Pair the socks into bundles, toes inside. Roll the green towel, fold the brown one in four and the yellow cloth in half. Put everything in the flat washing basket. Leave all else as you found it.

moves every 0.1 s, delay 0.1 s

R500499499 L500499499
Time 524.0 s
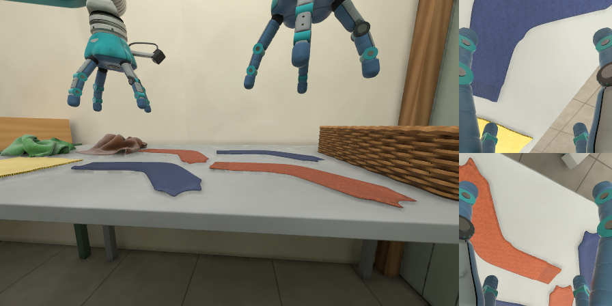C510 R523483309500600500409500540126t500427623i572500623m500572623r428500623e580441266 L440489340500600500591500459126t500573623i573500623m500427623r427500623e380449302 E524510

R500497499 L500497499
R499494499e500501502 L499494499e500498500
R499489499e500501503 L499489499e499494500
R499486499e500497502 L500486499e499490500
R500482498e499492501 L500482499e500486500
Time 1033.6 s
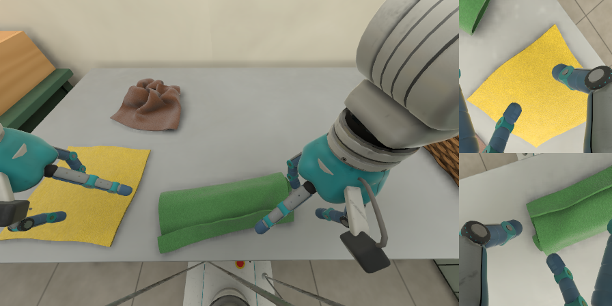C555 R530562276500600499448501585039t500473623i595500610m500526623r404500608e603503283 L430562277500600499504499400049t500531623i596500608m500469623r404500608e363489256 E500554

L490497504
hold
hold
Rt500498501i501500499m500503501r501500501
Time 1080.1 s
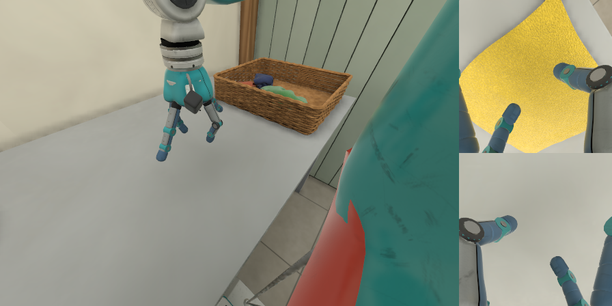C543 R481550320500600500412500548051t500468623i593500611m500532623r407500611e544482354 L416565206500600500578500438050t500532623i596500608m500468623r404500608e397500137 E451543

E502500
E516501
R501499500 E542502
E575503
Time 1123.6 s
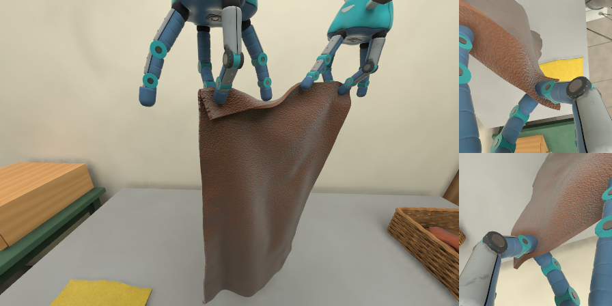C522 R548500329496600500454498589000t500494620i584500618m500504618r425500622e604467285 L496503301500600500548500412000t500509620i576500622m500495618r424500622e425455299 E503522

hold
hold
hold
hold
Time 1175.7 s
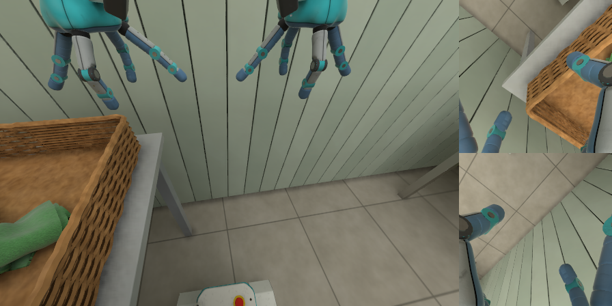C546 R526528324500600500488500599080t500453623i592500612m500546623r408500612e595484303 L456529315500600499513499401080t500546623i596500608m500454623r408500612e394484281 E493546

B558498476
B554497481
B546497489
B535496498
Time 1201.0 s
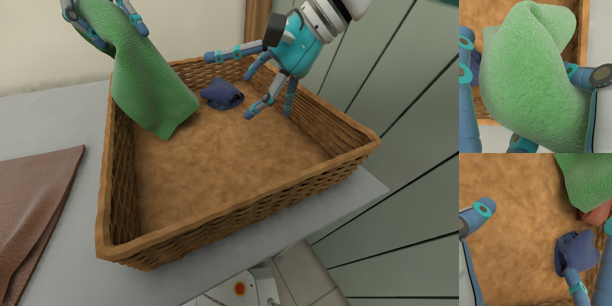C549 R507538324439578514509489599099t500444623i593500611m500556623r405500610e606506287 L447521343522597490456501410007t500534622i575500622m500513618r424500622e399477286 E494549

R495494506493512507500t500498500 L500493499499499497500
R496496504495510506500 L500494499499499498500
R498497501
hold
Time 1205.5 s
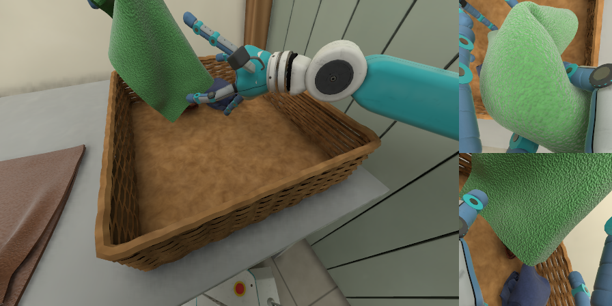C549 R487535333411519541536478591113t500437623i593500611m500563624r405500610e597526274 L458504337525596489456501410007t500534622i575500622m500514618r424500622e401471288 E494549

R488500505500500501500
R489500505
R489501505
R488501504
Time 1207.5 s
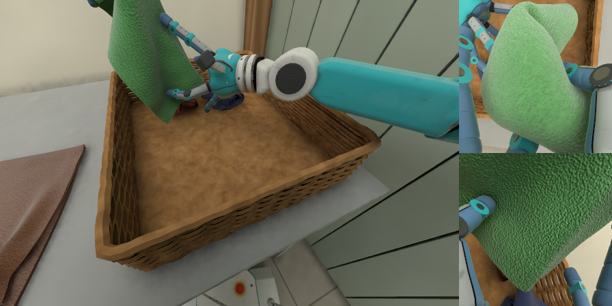C549 R476537338410518540537479591097t500444623i596500608m500554623r406500610e587525280 L458504337525596488456501410007t500534622i575500622m500514618r424500622e401471288 E494549

Rt500501500i502500498m500501500r497500497
Rt500501500m500502500r497500497
Ri503500497r497500497
Rt500502500i503500497m500498500r496500497
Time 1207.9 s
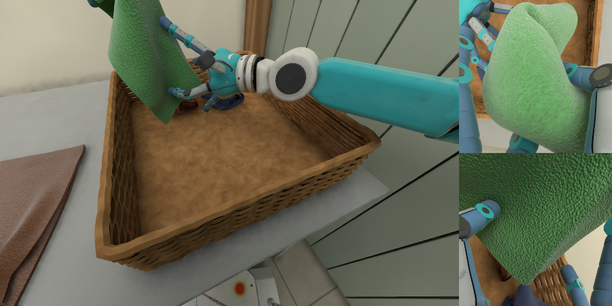C549 R476537338410518540537479591089t500448624i593500611m500550624r407500612e587525280 L458504337525596488456501410007t500534622i575500622m500514618r424500622e401471288 E494549

Rm500495500
Rt500508499i501500499m500486499r498500498
Rt500502500i503500497m500498500r497500497
Rt500508499i502500498m500491499r499500499
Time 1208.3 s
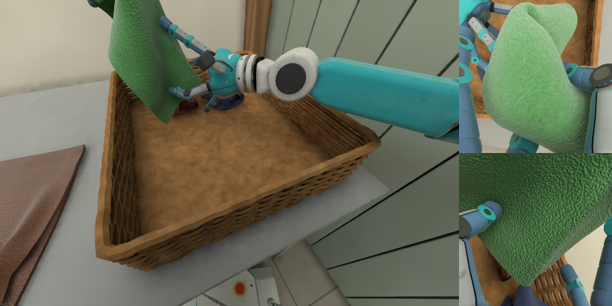C549 R476537338410518540537479591077t500453623i593500612m500543623r407500611e587525280 L458504337525596488456501410007t500534622i575500622m500514618r424500622e401471288 E494549

Rt500498500i504500497m500499500r497500497
Rt500501500m500501500
Rt500501500i502500498m500503500r498500498
Rt500504500i503500497m500499500r496500497
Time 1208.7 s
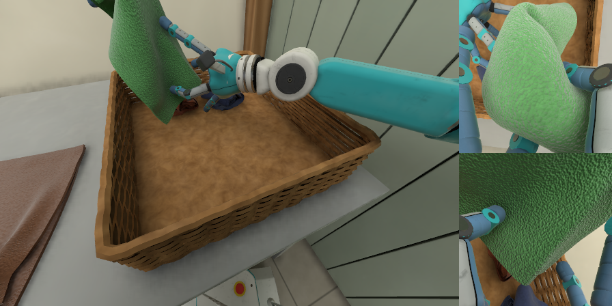C549 R476537338410518540537479591074t500454623i593500611m500541623r407500612e587525280 L458504337525596488456501410007t500534622i575500622m500514618r424500622e401471288 E494549

Rt500501500m500497500
Rt500507499i502500498m500488498r497500498
Rt500503500i503500497m500497500r497500497
Rt500509499i502500499m500490498r500500499
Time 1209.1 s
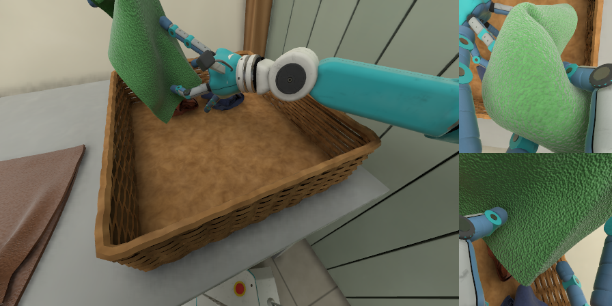C549 R476537338410518540537479591064t500459623i593500612m500537622r406500610e587525280 L458504337525596488456501410007t500534622i575500622m500513618r424500622e401471288 E494549

Rt500501500i504500497m500499500r498500499
Rt500506500i502500498m500491499r501500501
Rt500510498i498500501m500485497r503500503
Rt500515496i495500504m500480494r505500504
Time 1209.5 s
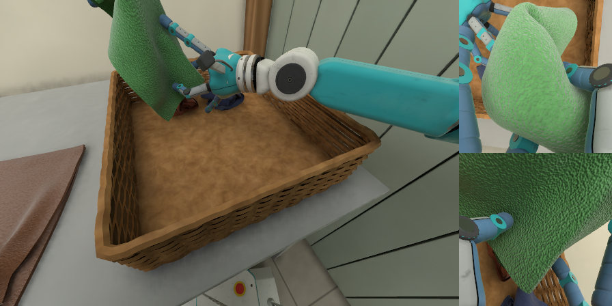C549 R476537338410518540536479591052t500465623i594500610m500531622r405500609e587525280 L458504337525596488456501410007t500534622i575500622m500513618r424500622e401471288 E494549

Rt500515496i495500504m500480493r505500504
Rt500508498i496500503m500490497r505500504
Rt500502501i497500502m500498502r505500504
Ri499500501m500503504r505500503
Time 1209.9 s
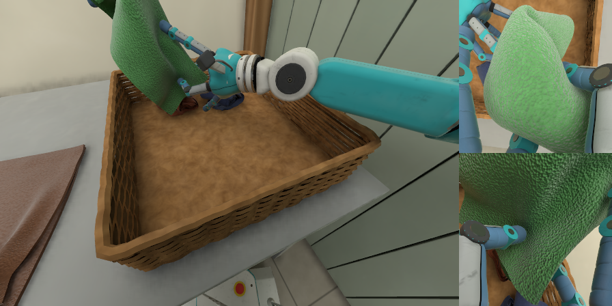C549 R476537338410518540537479591018t500480619i587500616m500512616r411500614e587525280 L458504337525596488456501410007t500534622i575500622m500513618r424500622e401471288 E494549

Rt500498502i503500498m500505503r501500500
Rt500496502m500509503r494500495
Rt500495502i507500494m500512503r490500493
Rt500496502m500510503r491500493
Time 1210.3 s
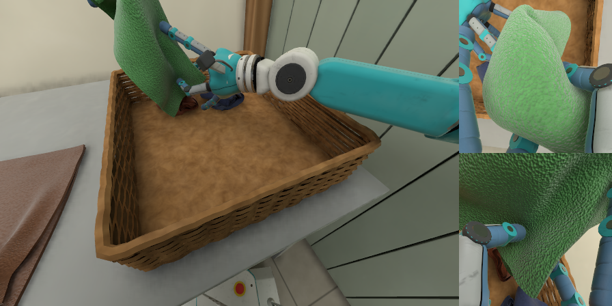C549 R476537338410518540536479591026t500477621i587500616m500517620r412500615e587525280 L458504337525596488456501410007t500534622i575500622m500513618r424500622e401471288 E494549

Rr495500496
Ri507500494m500501501
Rt500504499i506500495m500494498r501500500
Rt500509497i503500497m500487495r505500504
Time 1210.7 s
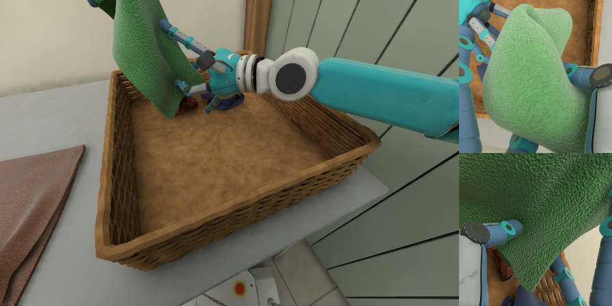C549 R476537338410518540537479591039t500474623i591500613m500526623r404500608e587525280 L458504337525596488456501410007t500534622i575500622m500513618r424500622e401471288 E494549

Rt500511496i498500501m500484494r505500504
Rt500510496i496500503m500486494r505500504
Rt500510496i497500502m500486494r505500504
Rt500510496i498500501m500488494r505500504
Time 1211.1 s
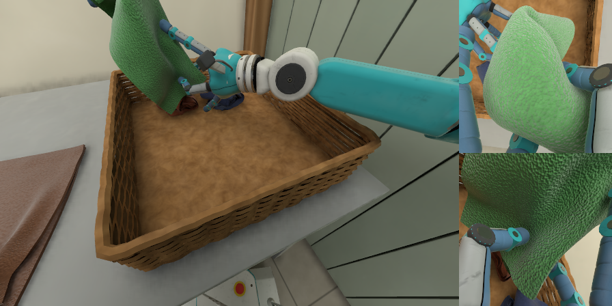C549 R476537338410518540537479591012t500485619i587500616m500510617r409500613e587525280 L458504337525596488456501410007t500534622i575500622m500513618r424500622e401471288 E494549

Rt500509496i499500501m500489495r506500504
Rm500491496r506500504
Rt500507497m500493497r506500503
Rt500505498m500496499r506500503
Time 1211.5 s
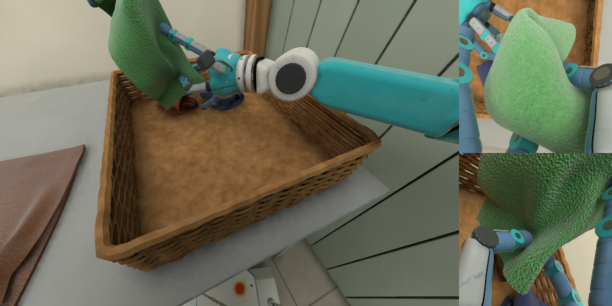C549 R476537338410518540536479591008t500486620i585500618m500508617r415500617e587525280 L458504337525596488456501410007t500534622i575500622m500513618r424500622e401471288 E494549

Rt500503500i499500500m500499501r506500503
Rt500501500m500501502r505500503
Rt500501500i501500499m500502502r502500501
Rt500501500i499500500m500502502r497500499
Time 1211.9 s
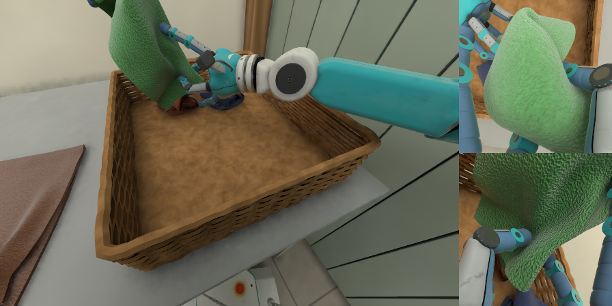C549 R476537338410518540537479591011t500485621i584500618m500510620r422500621e587525280 L458504337525596488456501410007t500534622i575500622m500513618r424500622e401471288 E494549

Rt500500501i499500500m500502502r493500496
Ri502500499m500502501r492500495
Ri504500497r492500495
Ri505500497r493500495
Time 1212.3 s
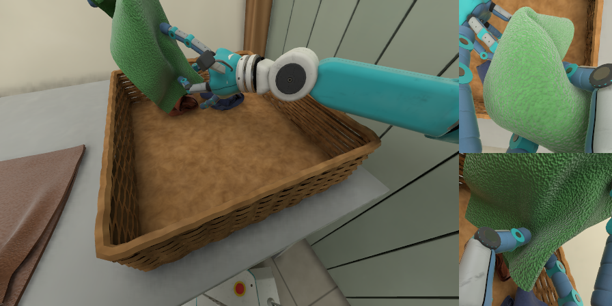C549 R476537338410518540537479591015t500485623i586500616m500513622r416500617e587525280 L458504337525596488456501410007t500534622i575500622m500513618r424500622e401471288 E494549

Ri505500496m500501501r494500496
Ri505500497r495500497
Ri504500497r496500497
hold
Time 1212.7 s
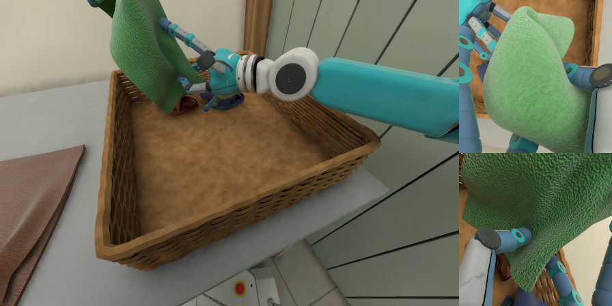C549 R476537338410518540536479591016t500485623i592500612m500514623r408500612e587525280 L458504337525596488456501410007t500534622i575500622m500513618r424500622e401471288 E494549

Rr498500498 Lm500524475
Ri501500499
hold
Ri501500499
Ri501500499
Rt500501500i503500498m500499500r496500496
Rt500502499m500495498
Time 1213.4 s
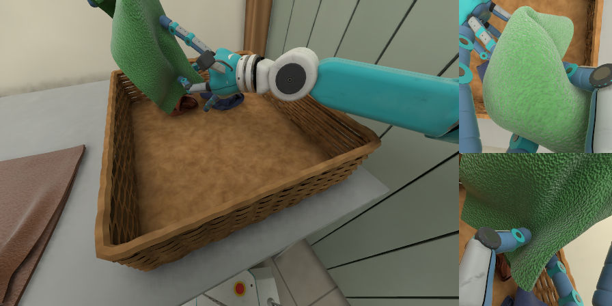C549 R476537338410518540537479591016t500485623i594500610m500514623r408500612e587525280 L458504337525596488456501410007t500534622i575500622m500514618r424500622e401471288 E494549

Rt500507497i498500502m500489495r498500498
Rt500510495i495500504m500485492r501500501
Rt500510495m500486492r503500503
Rt500515491i495500504m500479486r503500503
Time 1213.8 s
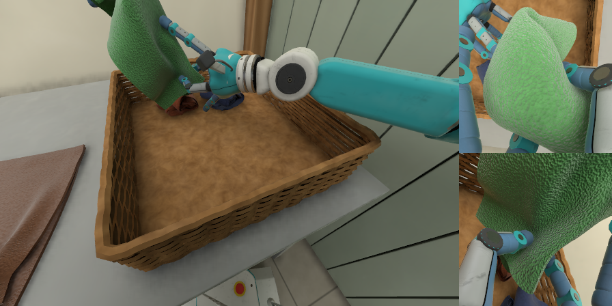C549 R476537338410518540537479591008t500488621i592500612m500509621r409500613e587525280 L458504337525596488456501410007t500534622i575500622m500514618r424500622e401471288 E494549

Rt500517489i495500504m500476482r504500503
Rt500519487i494500504m500474479
Ri494500504m500474480r503500502
hold
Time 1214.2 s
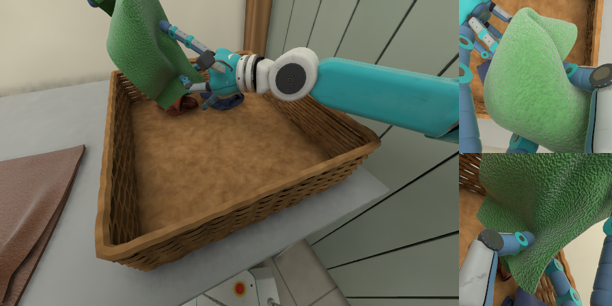C549 R476537338410518540537479591006t500489621i586500617m500508620r414500617e587525280 L458504337525596488456501410007t500534622i575500622m500514618r424500622e401471288 E494549

Rt500519487i495500503m500474479
Ri495500503r501500501
Rr502500501
Ri496500502r501500501
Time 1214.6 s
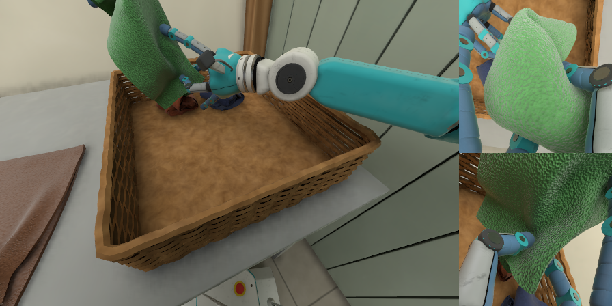C549 R476537338410518540537479591006t500489621i582500619m500508620r415500618e587525280 L458504337525596488456501410007t500534622i575500622m500514618r424500622e401471288 E494549

hold
R501499499500500499500
R505498500500498495500i497500501r498500498 L501501499500498500500
R510497502501495490500e515475521 L502503498500496501500
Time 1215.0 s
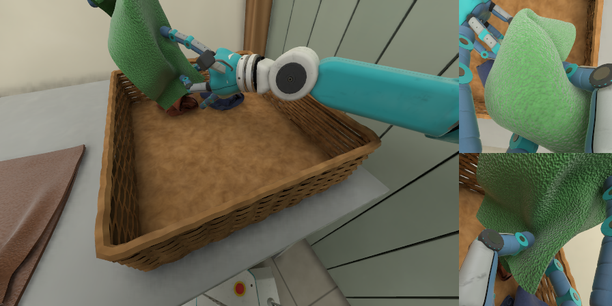C549 R477537338410520539535478591006t500489621i580500620m500508620r417500619e588524281 L458504337525596489457501410007t500534622i575500622m500514618r424500622e401471288 E494549

R512497503501493488500i497500502e517465528 L503504497501495502500
R513497503500493487500i497500502 L502504497501495503500
R512496502500493487500 L502504497500494503500
R512495503501493487500i499500500m500474479 L503504497500494502500
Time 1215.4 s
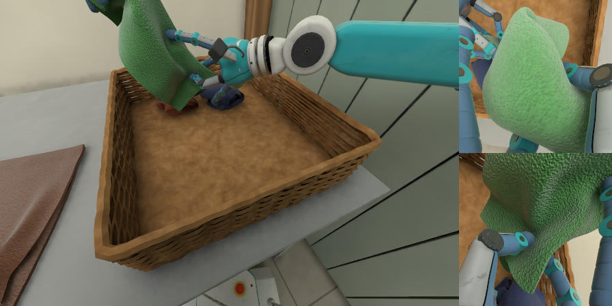C549 R482537339412537531521472594005t500489621i577500622m500508620r420500620e594508292 L459507336522597491463500407007t500534622i575500622m500514618r424500622e401472288 E494549

R512496503501493487500 L502505497500495502500m500524475
R511495502500493488500m500473479 L502505497501495502500m500524475
R511495502500493488500i499500500 L502504497501495502500m500524475e499499500
R511495502500493487500t500520486 L502504497500495503500m500524475
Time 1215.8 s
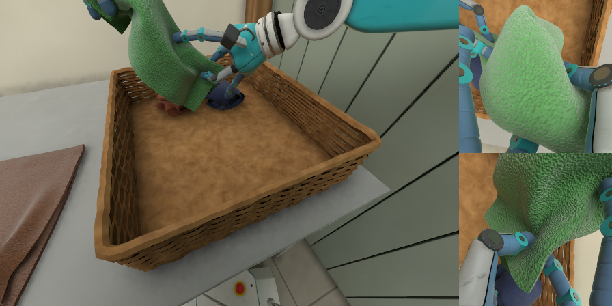C549 R486536341417550523508469595005t500489621i577500621m500507620r420500620e596498297 L460509335520598493469499405007t500534622i575500622m500514618r424500622e401473288 E494549

R510494502501493487500m500474479 L502504497500495503500m500524475
R510494502501493487500 L503504497501495502500m500524475
R511493502500493487500t500520487m500475480 L503504497501495502500m500524475
R511492502500494487500 L502504496500494502500m500524475
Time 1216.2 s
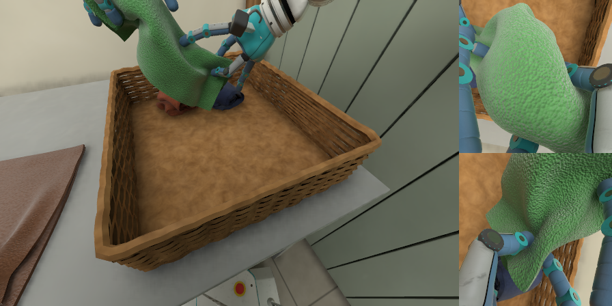C549 R491535342426566516492468594005t500489621i576500622m500507620r420500620e595489301 L461512335516599495475499403007t500534622i575500622m500514618r424500622e401473288 E494549

R510491502500494488500 L502505496500494503500m500524475
R509490502501493488500 L502505497501495503500m500524475
R509489502501493487500m500475481 L503504497501495502500m500524476
R508489502500493487500t500519487 L502504497500495502500
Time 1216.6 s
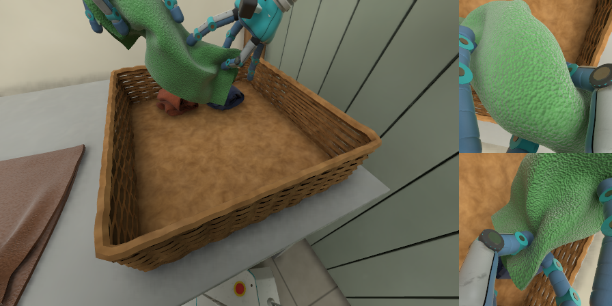C549 R496532343438578510477470593005t500489622i576500622m500507620r420500620e593481303 L462514334513599496482499402007t500534622i575500622m500514618r424500622e402474288 E494549

R507490501500493487500m500476482 L502504497500495503500
R506490501500493487500e487480506 L502504497501495503500
R506490500501494488500 L503504497501495502500
R505491500501494489500m500477483 L502504497500495502500
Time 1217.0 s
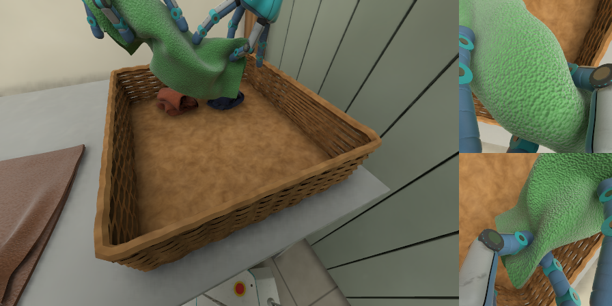C549 R500528344455589504461476589005t500488622i576500622m500507619r420500620e587471307 L463517333509600498490499401006t500534622i575500622m500514617r424500622e403475288 E494549

R505492499500494489500 L502504497500495502500
R505492500500494489500 L502504497501495502500
R504491500501494489500 L502504497501496502500
R503491499501494489500t500519487 L502503497500496502500m500523476
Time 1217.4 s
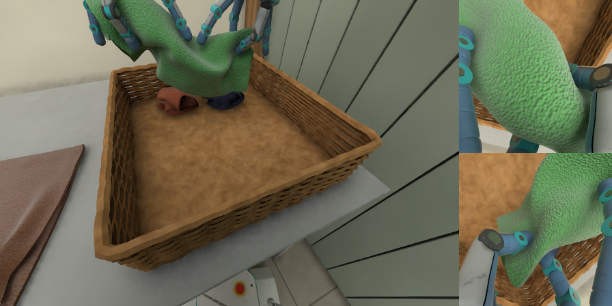C549 R502525344470595501450483585005t500488622i576500622m500506619r420500620e581466308 L463520332506600499496499400006t500534622i575500622m500514617r424500622e404476288 E494549

R504492499500494489500m500478484 L502503497500495502500m500523476
R504492499500494489500t500519488 L502503497501495502500m500523476
R503492499500494489500 L502504497501496502500
R502492499500494489500 L502503497501496502500
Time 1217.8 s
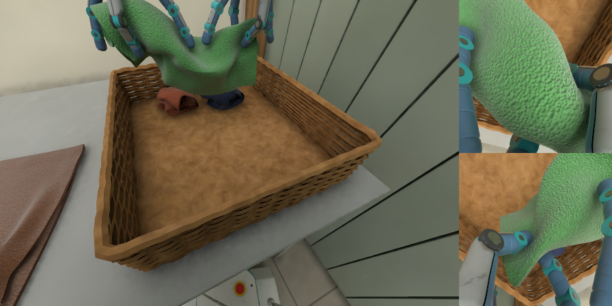C549 R504522344486599500441492580005t500488622i576500622m500506619r420500620e575462309 L464522331503600499502499400006t500534622i575500622m500514617r424500622e405477289 E494549

R501492499501495489500 L502503497500495502500
R501492498501495490500 L502503497500495502500
R501494498500496493500t500519488m500479485
Lm500523476
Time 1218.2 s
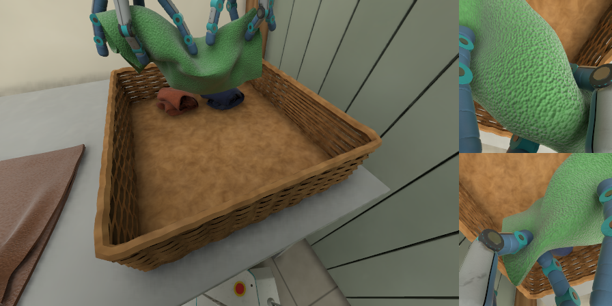C549 R505520344499600500435500576005t500487622i576500622m500506619r420500620e569459309 L465523330500600500507500400006t500534622i575500622m500515617r424500622e406477289 E494549

Lm500523476
R500499499m500480486 Lm500523476
Rt500518488 Lm500523476
Lm500523476
Lm500523476
R501499499500499501500 L500499499m500523476
R503499500499498503500 L499500499502500498500m500523476
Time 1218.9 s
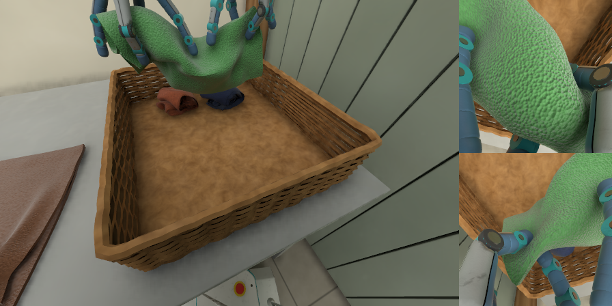C549 R505520344500600500435500576005t500487622i576500622m500506619r420500620e568459309 L465523330500600500507500400006t500534622i575500622m500515617r424500622e406477289 E494549

R504499502499498504500 L498501498503501496500m500523476
R505500502499498505500 L497501497503502495500m500523476
R505500502498497505500 L498502497503502495500m500523476
R506500502498497505500 L498502498503502496500m500523476
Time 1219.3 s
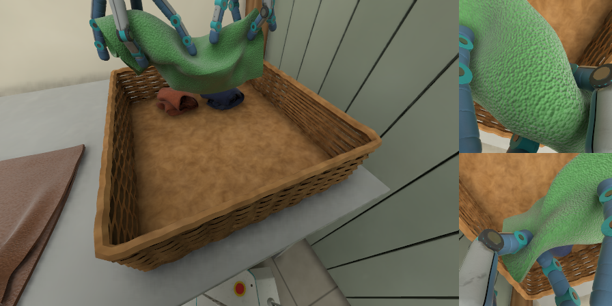C549 R506520345495600498433498574005t500487622i576500622m500506619r420500620e571460309 L464524330505600503505502400006t500534622i576500622m500514617r424500622e402479287 E494549

R506499503498497505500 L498502498503502495500m500523476
R505500502498497505500 L497501498502501495500i499500500
R505500502498497505500 L497501498502501495500
R506500502498497505500 L497502497503502496500
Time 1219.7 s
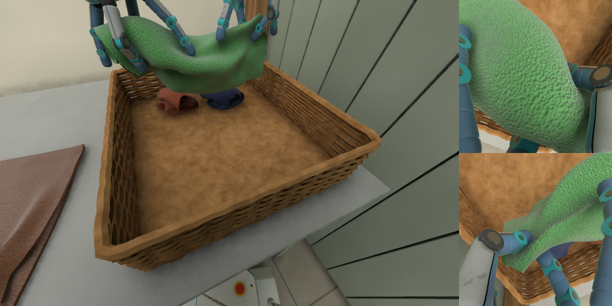C549 R508521346487599494429495571005t500487622i576500622m500506619r420500620e576463309 L463526330513599506502506400006t500534622i578500621m500514617r424500622e397482284 E494549

R506500503498497505500 L497502497503502496500
R506500503498497505500m500480486 L497502497503502495500
R506499502499498504500 L497502498503502496500
R504499501
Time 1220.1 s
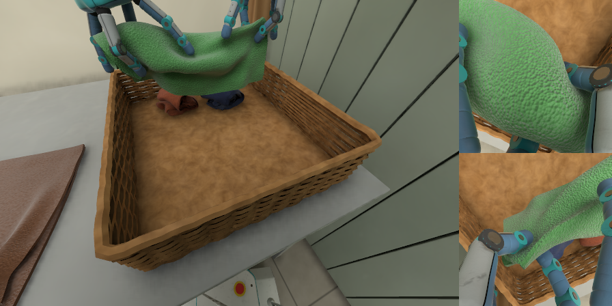C549 R510522347480598490427492568005t500488622i576500622m500506619r420500620e578465309 L463527329520598510499510400007t500534622i580500620m500514618r424500622e394484282 E494549

hold
R502498500500500500500
R502498500
L499498499500500500500
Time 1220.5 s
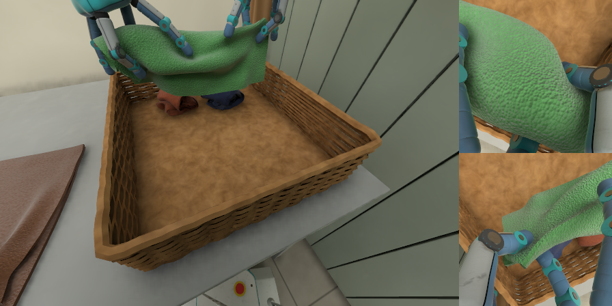C549 R510522347478597490427491567005t500488622i576500622m500506620r419500620e580465308 L463527329521597511499511401007t500534622i579500620m500514618r424500622e393485281 E494549

hold
hold
hold
hold
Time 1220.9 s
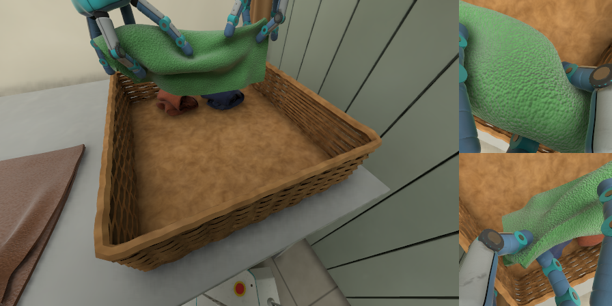C549 R510522347478597490427491567005t500488622i576500622m500506620r419500620e580465308 L463527329522597510499511401007t500534622i579500620m500514618r424500622e393485281 E494549

hold
hold
hold
hold
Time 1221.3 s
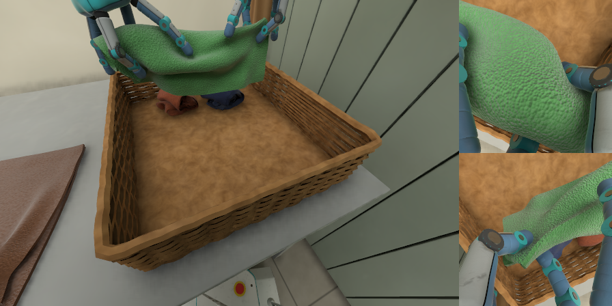C549 R510522347478597490427491567005t500488622i576500622m500506620r419500620e580465308 L463527329522597510499511401007t500534622i579500620m500514618r424500622e393485281 E494549

hold
hold
R499509504500499499500e492502501 L497509503500501500500
R497519509501497499500 L495520508500502501500
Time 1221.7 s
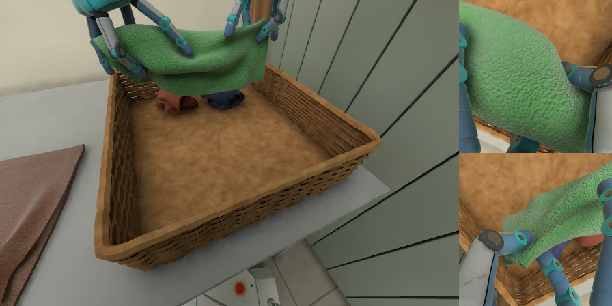C549 R510522347478597490427491567005t500488622i576500622m500506620r419500620e580465308 L463527329522597510499511401007t500534622i579500620m500514618r424500622e393485281 E494549

R496523511501497499500 L495524510
R497523509501497499500 L496523509500501501500
R498521507501497499500 L497521507501502501500
R499519506502497499500 L497519505501502501500
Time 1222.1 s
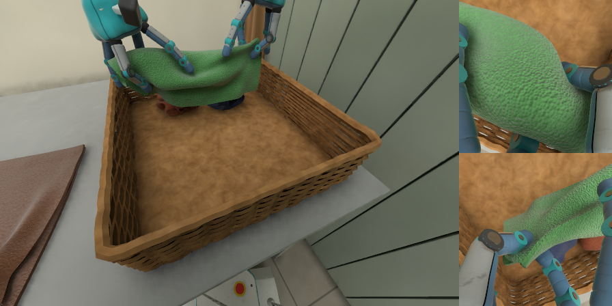C549 R508531351479597489424491564005t500488622i576500622m500506620r419500620e573470309 L461537333521597510497510401007t500534622i579500620m500514618r424500622e395489281 E494549

R499518505502497499500 L498518504500502501500
R499517504501497499500 L498517503500502502500
R499515503501497500500 L499515502
R500513502502497500500 L499514502501501501500
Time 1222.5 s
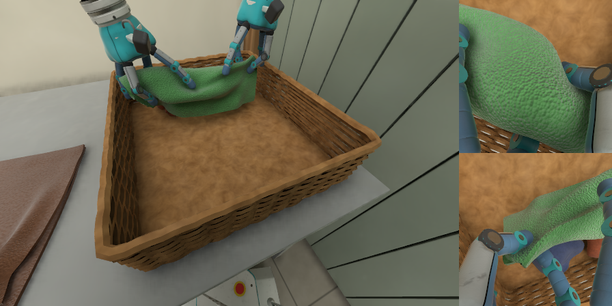C549 R507540354480598490421491561005t500488622i576500622m500506620r419500620e568475308 L460545336520598509494511401007t500534622i578500620m500514618r424500622e397492281 E494549

R500512501502497499500 L500512501500502501500
R501510500501497499500 L500511500500502501500
R501508498501497499500 L501509498500502501500
R502507496501497499500 L501508496501502502500
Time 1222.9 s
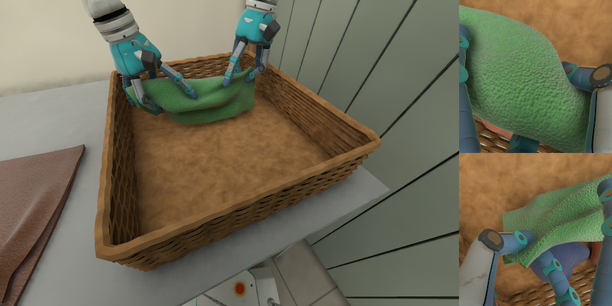C549 R507546354481598491419490557005t500488622i576500622m500506620r419500620e566479308 L461551337519598509492511401007t500534622i578500620m500514618r424500622e399495281 E494549

R502506494501497499500 L503506494e500500500
R504505493501498500500 L504505493500502501500
R504504492501498500500 L504504492
R504504492501497499500 L504505491500502501500
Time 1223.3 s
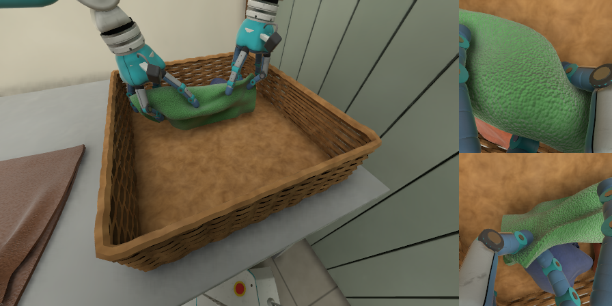C549 R508549352482598491416490554005t500488622i576500622m500506620r419500620e569480307 L462555335518598508489510401007t500534622i577500621m500514618r424500622e400496281 E494549

R504505492e507499500 L504506491500502501500
R504505491501498499500 L504506491500502501500
R505505490 L505505490
R505505489501498500500 L505505489500501501500
